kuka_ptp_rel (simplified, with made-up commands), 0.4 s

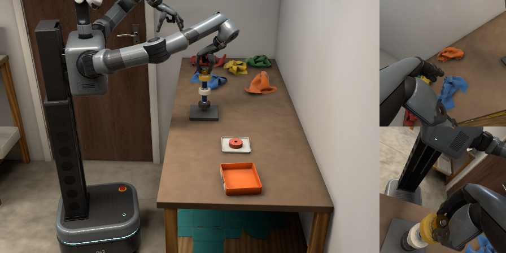R joints 98 49 -76 60 139 -112 -104, 583 -167 233, 0 1 -100, -83 56 0, 24, tips 18 28 123, 25 68 125, 6 68 124, -14 43 57. L joints 91 78 -45 112 -92 97 -125, 461 130 351, 0 0 -100, -100 0 0, 96, tips 17 13 122, 29 -106 123, 6 -107 125, -13 -40 67. Torso joints 611. Camera 189 -1934 934, 16 86 -48, 98 -18 0

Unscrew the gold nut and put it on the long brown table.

R: PTP_REL {A1 -0.41, A2 7.46, A3 -1.07, A4 8.11, A5 3.02, A6 11.85, A7 14.44}
R: GRIP(26.0)
R: SET_thumb({thumb_x -3.0, thumb_y -33.0, thumb_z 13.5})
R: SET_index({index_x 1.6, index_y 21.1, index_z 6.1})
R: SET_middle({middle_x 0.0, middle_y 18.2, middle_z 7.4})
L: PTP_REL {A1 0.16, A2 -0.10, A3 0.01, A4 -0.11, A5 0.03, A6 0.14, A7 -0.01}
SET_torso({t1 -0.9})
